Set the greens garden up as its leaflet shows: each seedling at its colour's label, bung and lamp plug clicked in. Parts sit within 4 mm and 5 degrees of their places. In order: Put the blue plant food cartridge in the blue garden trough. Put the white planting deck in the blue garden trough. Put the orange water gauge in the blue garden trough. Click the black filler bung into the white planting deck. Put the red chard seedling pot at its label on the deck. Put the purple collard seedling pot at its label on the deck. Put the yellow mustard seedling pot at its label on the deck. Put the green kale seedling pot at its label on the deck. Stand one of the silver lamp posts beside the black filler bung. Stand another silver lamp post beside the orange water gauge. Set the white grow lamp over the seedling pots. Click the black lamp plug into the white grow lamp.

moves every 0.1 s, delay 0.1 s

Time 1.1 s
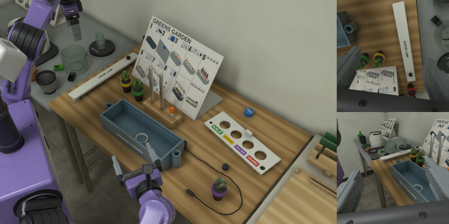C547 R473708407463507593592490537094e454721283 L410695540500600500457500590094e401645457

hold
Le494497501
Le484493502
Le476490503
Le476491504
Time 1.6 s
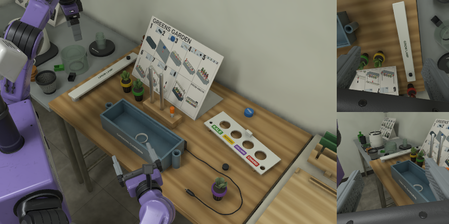C547 R473708407463507593592490538094e454721283 L410695540500600500457500590094e399644457

hold
hold
hold
hold
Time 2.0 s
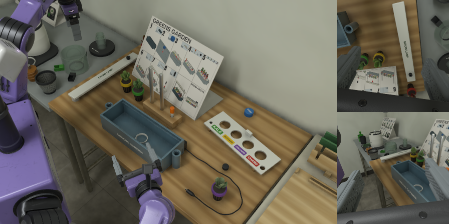C547 R473708407463507593592490538094e454721283 L410695540500600500457500591094e393642458

hold
hold
B506500505
B517500517
B531501532
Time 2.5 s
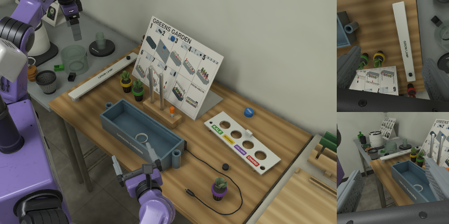C547 R473707407463507593592490538094e455721284 L409694540501600500457500590094e393642458

R504502504 L503502503 B543502544
B553502552
B559503557
L499501501 B561503561
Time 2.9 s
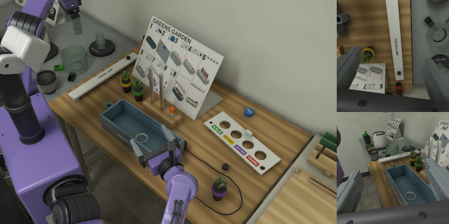C547 R486708427452507587587490549094e483721302 L407694551500600500447500585094e401642468

B560503560
B555503554
B548502547
B537502536
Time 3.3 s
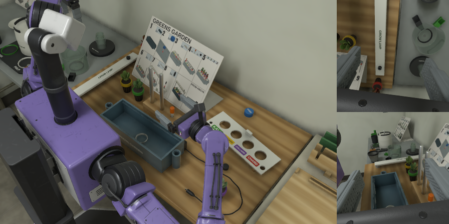C547 R502708458437507577577490563094e521721335 L402695567500600500432500574094e410642483

L499498498 B523501523
B509501509
R498498495 L499498496
hold
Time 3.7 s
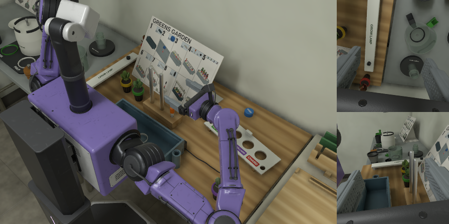C547 R507708473431507572572490569094e535721351 L399695574500600500427500568094e413642490

hold
hold
hold
hold
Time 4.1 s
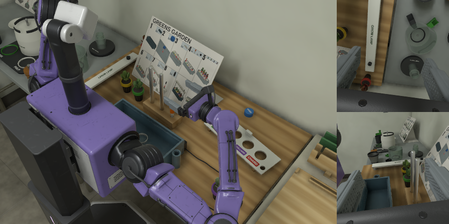C547 R507708472431507573572490569094e534721350 L399695573500600500427500568094e413642490

L499499499
hold
R500500501
hold
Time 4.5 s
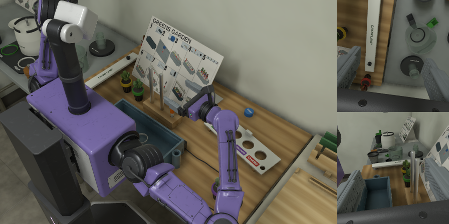C547 R506708472431507572572490569094e534721350 L398695572500600500427500568094e413642490

hold
hold
R500499500 B500500500
R503497503501501501500
R508493507502503503500
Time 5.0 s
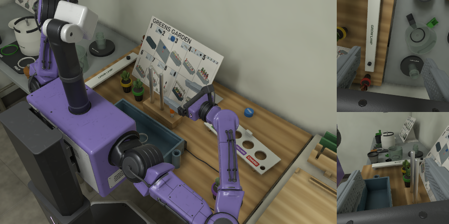C547 R506708472431507572572490569094e535721351 L398695573500600500427500568094e413642490

R515488512504507505500
R524484518506510507500
R534481524507514509500e507484506
R545481529507519510500e508480507
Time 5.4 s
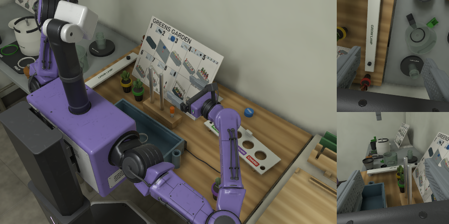C547 R511704476436501577577491564094e536719351 L398695573500600500427500568094e413642490

R557484534505524510500
R569490537503529509500
R580499539499534508500
R590512538493538506500
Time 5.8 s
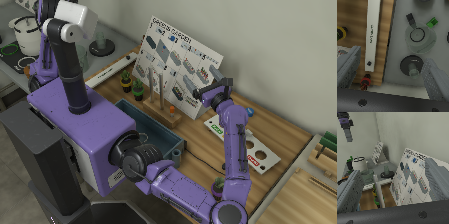C547 R529698487458489590591497542094e539711355 L398695573500600500427500568094e413642490

R595528533486539504500
R596543526478539502500
R590556517471536500500e512473529
R580564508464532498500e511472531
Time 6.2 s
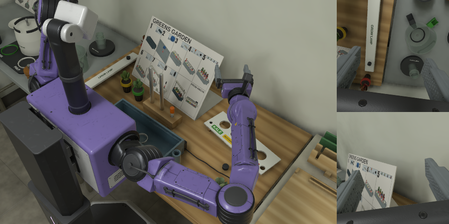C547 R561706499501500600600504499094e543702362 L398695573500600500427500568094e413642490

R564571499458524497500e511475536
R546573492454516499500e510478537
R527571487453509501500e508478539
R509565484454501504500e507481541
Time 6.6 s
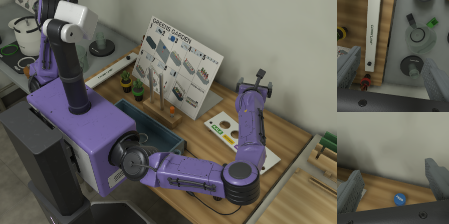C547 R585729500532543584594493468094e547693373 L399695573500600500427500568094e413642490

R494555485457494507500e505483542
R484543490462487508500e504488542
R477531496468482508500e503491541
R474522502475479508500
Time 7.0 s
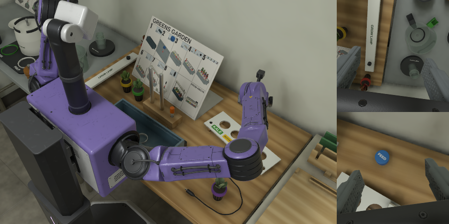C547 R586749495526581553596484478094e549687387 L399695573500600500427500568094e413642490

R473515507480478508500
R474510509485478507500
R476506511489479506500
R478503510492481506500
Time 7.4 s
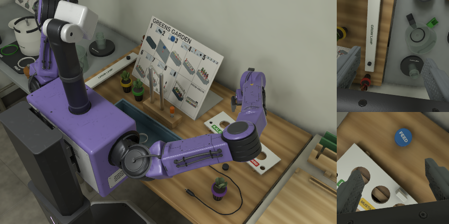C547 R577755497507594533599490507094e549685400 L399695573500600500427500568094e413642490

R481502509495484505500
R485501508497488505500
R489501505498492503500
R494500503499496502500
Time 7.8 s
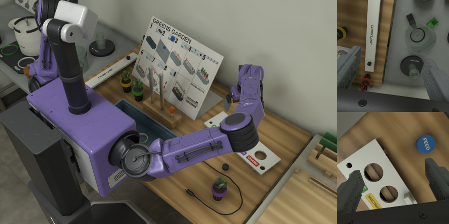C547 R570756500495596526596498527094e549686407 L398695573500600500427500568094e413642490

hold
hold
hold
R507504504500500500494
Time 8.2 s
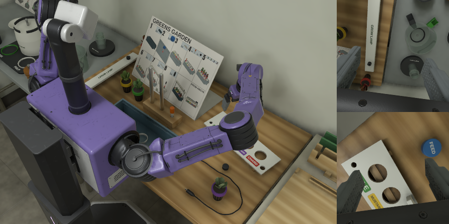C547 R568756501492597525595500531094e549686409 L398695573500600500427500568094e413642490

R515508508500500500482
R524513514
R532516518500500500489
R535519520
